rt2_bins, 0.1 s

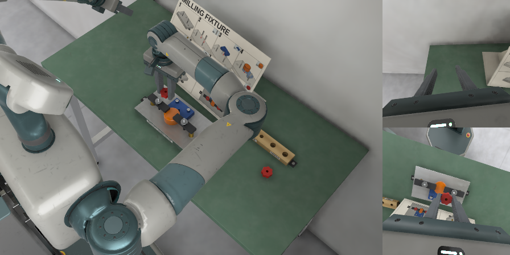R 496 166 996, 0 0 -100, -26 97 0, 34. L 605 583 1003, 62 18 -77, 28 -96 0, 60. Camera 3 -549 2124, 35 41 -84, 78 -63 2

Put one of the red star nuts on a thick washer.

0 127 132 122 128 128 131 207 128 128 128 128 128 128 135
